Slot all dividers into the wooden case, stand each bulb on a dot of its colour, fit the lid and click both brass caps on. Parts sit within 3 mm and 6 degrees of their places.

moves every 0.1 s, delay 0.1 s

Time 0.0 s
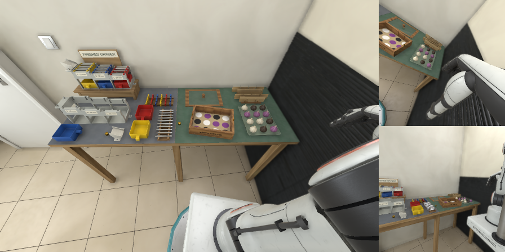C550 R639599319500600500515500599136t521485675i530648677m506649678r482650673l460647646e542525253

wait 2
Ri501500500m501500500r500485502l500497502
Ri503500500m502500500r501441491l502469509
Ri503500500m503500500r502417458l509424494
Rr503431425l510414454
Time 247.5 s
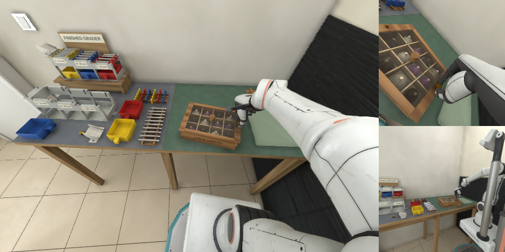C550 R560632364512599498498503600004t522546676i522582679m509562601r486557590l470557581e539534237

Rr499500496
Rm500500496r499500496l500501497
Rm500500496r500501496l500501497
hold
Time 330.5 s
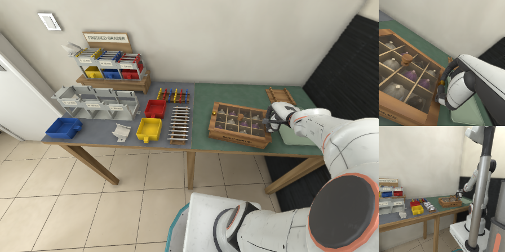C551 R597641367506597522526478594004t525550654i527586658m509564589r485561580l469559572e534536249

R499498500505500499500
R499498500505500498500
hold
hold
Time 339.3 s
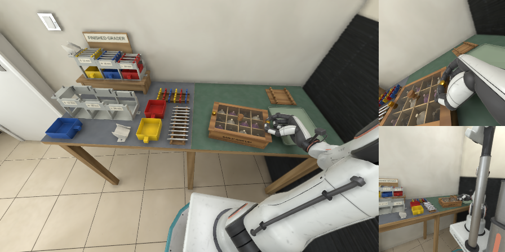C551 R593640368425541552556497583002t526549654i526584656m509562592r486558582l469558574e567541272

hold
Ri502485492m500502498r500502498l500501499
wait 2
R500499499503500498500
R500499499505500497500
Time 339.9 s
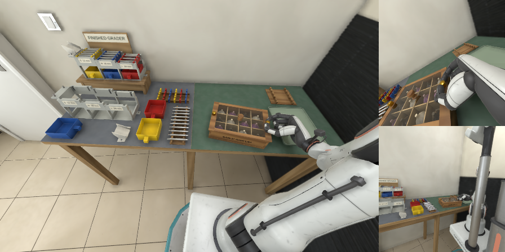C551 R593640368425541552556496583003t527550654i525584656m509564589r486560580l469560572e567541272

hold
R500499499503500499500
hold
hold
R499499500504500498500
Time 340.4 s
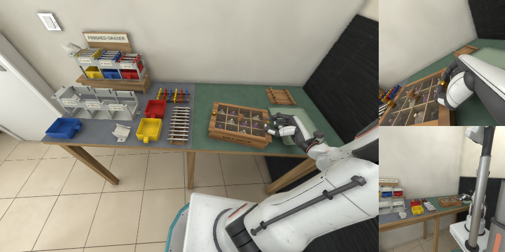C551 R594640368426541553556493583003t527550654i525584657m509564589r486560580l469560572e568541272

R499498500506500497500
hold
hold
hold
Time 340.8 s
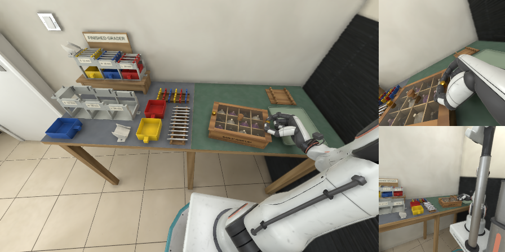C551 R593640368427541554555490583003t528550654i525584657m509564589r486560580l469560572e568542272

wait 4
R499499500505500497500
R499498500507500496500
hold
hold
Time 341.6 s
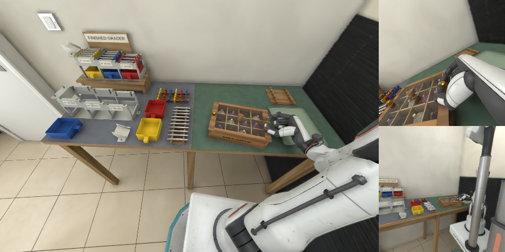C551 R594639368428541556555485582003t529550654i525584657m509564589r486560580l469560572e569542272

Rt496514493i503484491r500502499
hold
Rt497511495i503488493r500501500
Rt499504499i501496498r500499500
Rt500499500i500501500
Rt500499500r500499500
Rt500498500i500502500
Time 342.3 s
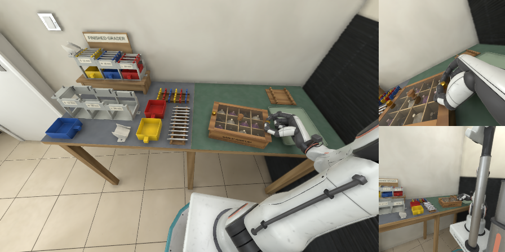C551 R594639368428541556555484582005t529548655i525586657m509564589r486560579l469560572e569542273

Rt499497500
Rt498494500i499506500m500499502r500499502l500499502
Rt495487502i498510500m500499508r500496504l500500504
Rt493486499i498510499m500499508r500498509l500499505
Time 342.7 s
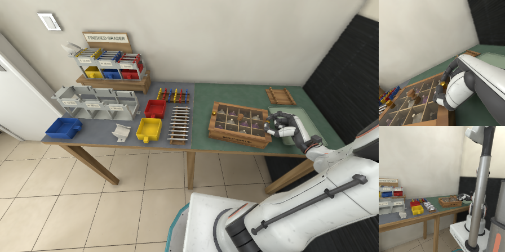C551 R594639368428540557555483582010t530545654i525590657m509564590r486559581l468559574e569542273

Rt492486499m500500509r500499506l501497508
Rt491488500m500499508r500500504
Rt491490501i500501500m500499507r500500503l501499503
R498503499500500500500t490492501l501500502
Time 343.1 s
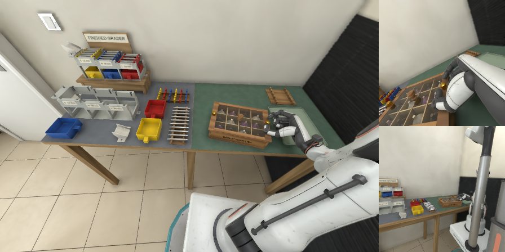C551 R594638369428540556555484582026t527533654i524598656m509562602r486557588l469556582e569542272

R498505499496500503500t490495500r500500503l501500502
R498506499492500506500t490497499m500500501r500500503
R498505499491500506500t491498499r499500503l500499502
R499504499493500504500t495501501i500498500
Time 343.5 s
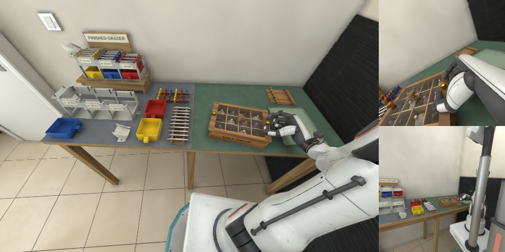C551 R594639369425540553556496583029t523530653i524598656m509562605r486557592l470556584e567541272

Rt501506501i501495500
Rt502507501
Rt502505500i501495500
R500501500501500500500t501505500i500496500
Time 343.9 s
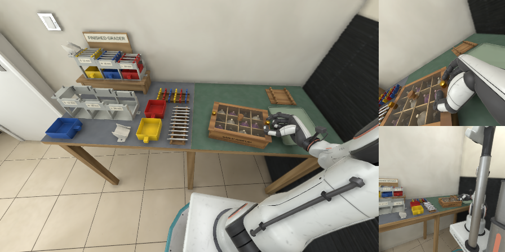C551 R593640368424541551556501583022t524535655i525594656m509562605r486557593l469555585e566541272

Rt500504500i500496500
Rt499504500i500496500
R499500499t499504500i500496500
Rt499504500i500495500
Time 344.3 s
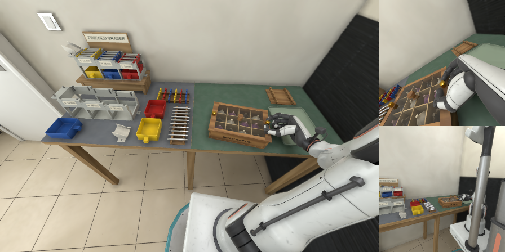C551 R593640368424541551556501583015t525539655i525589656m509562605r486557593l469555585e567541272

Rt499504500i500495500
Rt499504500i500495500
Rt499504500i500501500
Rt499505500
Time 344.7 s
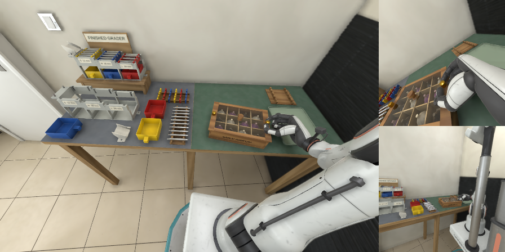C551 R593640368424541551556501583009t525543655i525585657m509562605r486557593l469555585e567541272

Rt499505500
Rt499505499
Rt499504499
Rt499500499i500499500
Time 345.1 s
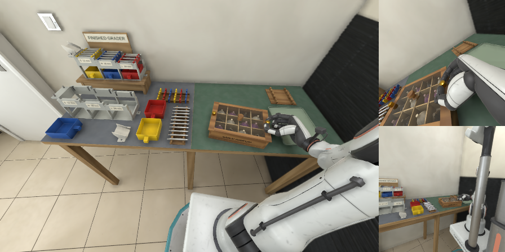C551 R593640368424541551556501583005t525548655i525587657m509562605r486557593l469555585e567541272

Rt500505497i501494497m500500498r500501498l501501498
Rt500511495i502488495m500499495r500500496l501501496
Rt501515493i503485492r500500496
Rm500500495r500500496l501501496
Rt501515493i503486493m500500495r500501496l501501496
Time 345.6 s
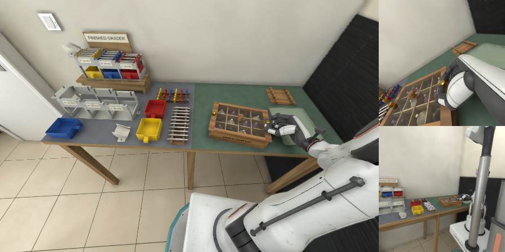C551 R593640368424541551556501583002t526550654i526584656m509561601r486557589l470556581e567541272

Rt501515494r500501496
Rm500500496r500501496l500501497
Ri501486493m500500496r500501496l500501497
R500499500501500499500
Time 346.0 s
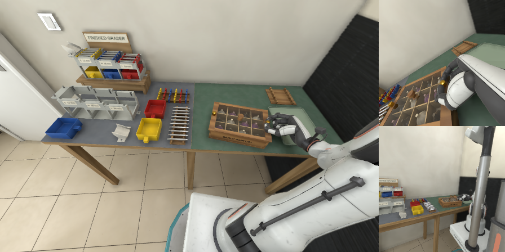C551 R593640368424541551556501583002t526550654i527585656m509561595r486558584l470558577e567541272

R500498500505500497500m500501496r500501497l500501497
R500497500509500495500
R499496500511500494500m500501497r499502498l500501497
R499496500511500493500m500502498r499502498
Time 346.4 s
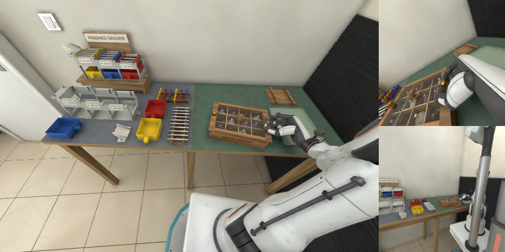C551 R594640368426541554556492583002t527550654i525585656m509562590r486559581l469559574e568541272

R500497500508500495500
hold
Rt499515493i503485493
hold
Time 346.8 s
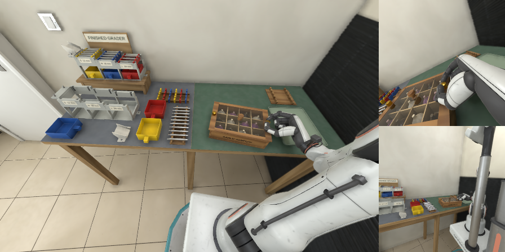C551 R594638369429541557555482581002t527550654i526583655m509564589r485560579l469560572e569542272

R500501499500500501500
R499500499496499503500
R499498500492499506500
R500497500490500507500
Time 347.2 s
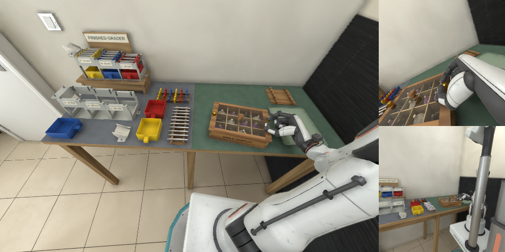C551 R593638368427540555555489583000t525551654i527581655m509564589r485560579l469560572e567541272

R501496499490500506500
R502498498494500504500t500512495i502488494r500501500
hold
R500501499499500500500t500510496
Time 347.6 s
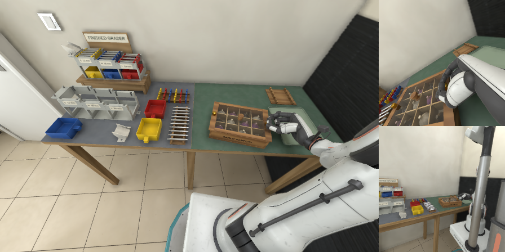C551 R593637368424540551556500583000t527559651i527576654m509564589r486561580l469560572e565540271

Rt500511496i502489495
hold
Ri501488494
R500499500t499512495i500488494
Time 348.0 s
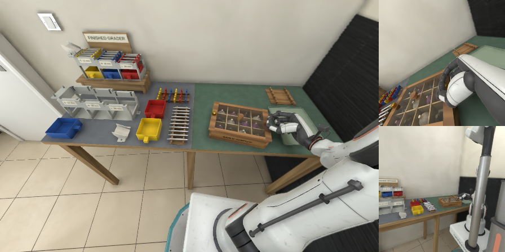C551 R593637368424541551556500583000t527560652i528575654m509564589r486561580l469560572e564540270

R500495500
R500490499
R500485499499498498500t501512494i503487493
R502483499498495495500
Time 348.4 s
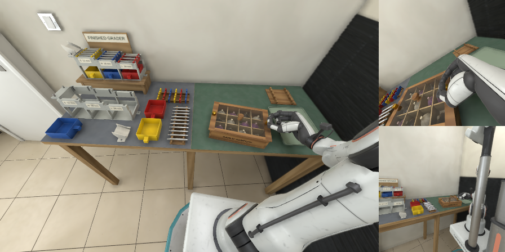C551 R593633368424542550555500584000t526560652i528575655m509564589r486561580l469560572e562539269

R504481500495491489500
R504485500494491489500t500513494
hold
R500498499i495489494
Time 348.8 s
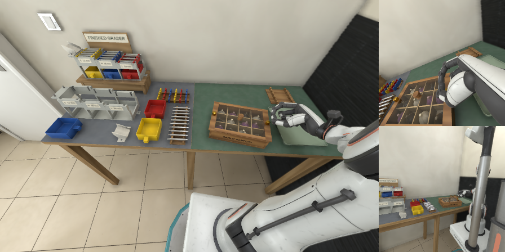C551 R595628367426554539546499589000t527560653i534574655m509564589r486561580l469560572e558538267

Rt499509495i494492495m500501498r500501497l500501498
R500499500500500500500t499506497i496494497m500501496r500501498
R500500500t499502500i499499502m500500497r500501498l500501498
Rt498484515i497521518m500498503r500500501
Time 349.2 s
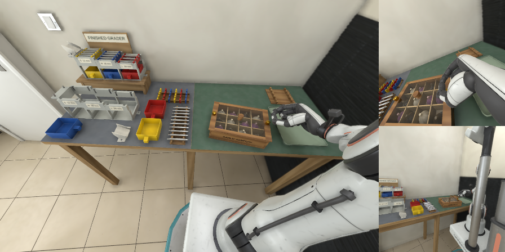C551 R595628367426554539546499589000t525559654i527576657m509565585r486562578l468561570e558538267

Rt496455525i494552524m500499508r500496504l501498502
Rt497438520i496566514m500498515r500498507l502496509
Rt499448507i499545501m500499509r500497509l501496511
Rt500468498m499500509r500498511l500498507
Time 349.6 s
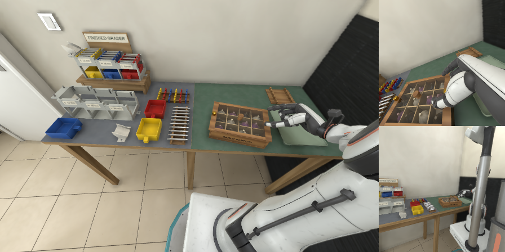C551 R595628367425554539546499589081t522500678i522641678m509562599r486559585l469557578e558538267

Ri500508497m499500507
Rt500492498r500500506l501500502
Ri500504499
R500498500500499499500t499507501i499489502l501499504
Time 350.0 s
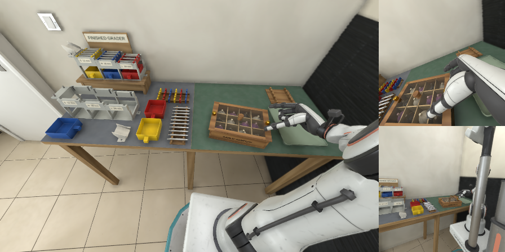C551 R595628367425554539546499589100t522484675i522650676m508562606r486557594l469556582e558538267

R501495499498497496500t499511501i499481502
R502490499496494492500t500512501i500483501
R502485499495491488500t500512500i500488500
R498484501495489488500t500512500i500488500
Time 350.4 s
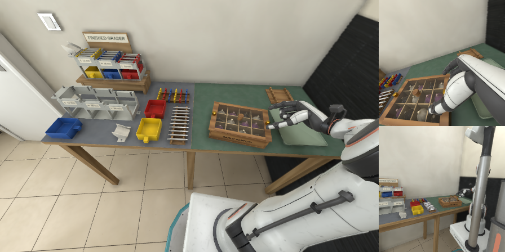C551 R596625367429564530538499592075t521499677i521629678m508562606r486557594l470555584e556537266

R488489504496490491500t500512500i500487500
R479496506498492495500t500512500i500487500
R475498507500494498500t500511500i500487500
R473499507500495500500t500510500i500488500
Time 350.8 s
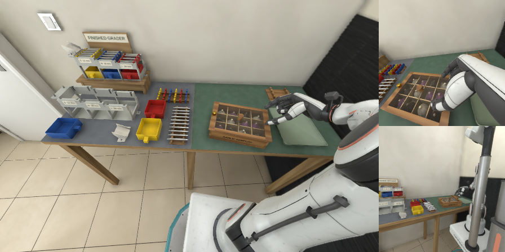C551 R589622368432571519526500596051t521514677i521612678m508562606r486557594l470555584e553537266

R473501507500495501500t500510500i500488500
R473501507500495501500t500510500i500490500
R473500507501495500500t500510500i500496500
R473499507501495500500t500511500i500496500
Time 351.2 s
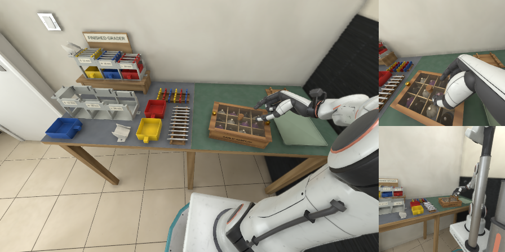C551 R577623372431571513519500598033t521527677i522600678m508562606r486557594l470555584e551536266

R473500507500495500500t500501500r500500499
R474500507500495500500t501508498i501487498m500500497r500500497l500501498
R474500507500495501500t500503500i499499500m501500500r499500500l501500500
R474500507500495501500t500507499i500496499m500500499r500500499l501500500
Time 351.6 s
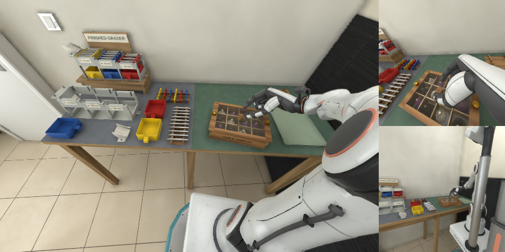C551 R565623375430571507511500599021t522535676i522592677m509562604r486557593l470556583e549536266

R473501507501495500500t500498501i499505501m500500502r500500501l500500501
R473501508501495500500t500500501l500500501
R474500507500495500500t500499501
R474500507500495500500t500501500
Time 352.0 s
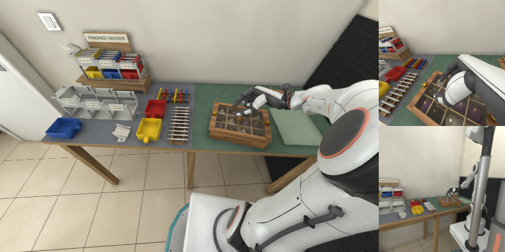C551 R553624378430571502503500600023t522535677i522597678m509562606r486557594l470555585e548536267

R474500507501495501500
R474500507501495501500
R473500507500495500500
R473500507500496500500
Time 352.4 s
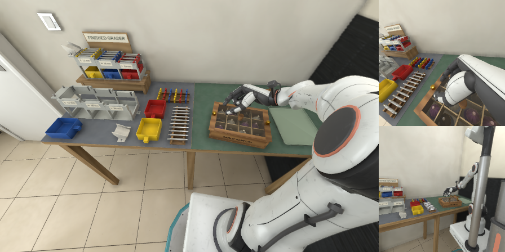C551 R541624381430571496494500600023t522535677i522597678m509562606r486557594l470555585e547537269

R476502507500496501500
R480505505501496501500
R488508503501498501500
R493509501500499502500
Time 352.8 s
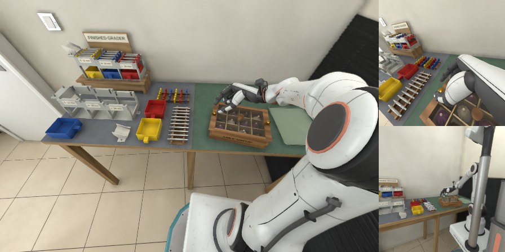C551 R533626383430571492489500599023t522535677i522597678m509562606r486557594l470555585e548537272

R498510500500500502500
R500511500
R501510499500500501500
R500507499500500502500
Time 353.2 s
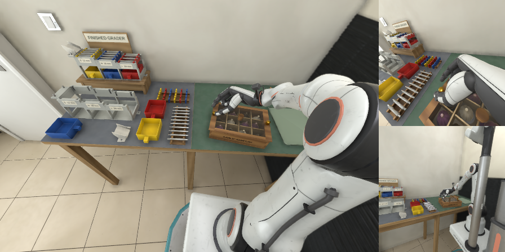C551 R532631384428569491488500599023t522535677i522597678m509562606r486557594l470555585e549538275

hold
hold
R501499499
hold
hold
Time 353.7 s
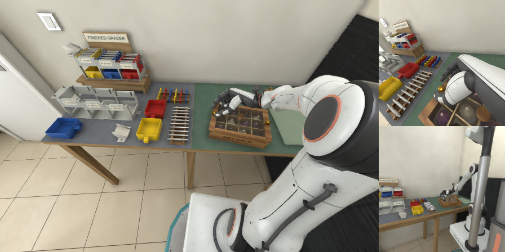C551 R532632384427568492488500599023t522535677i522597678m509562606r486557594l470555585e549538276

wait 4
R501499498
hold
hold
hold
R500504499
R500508499
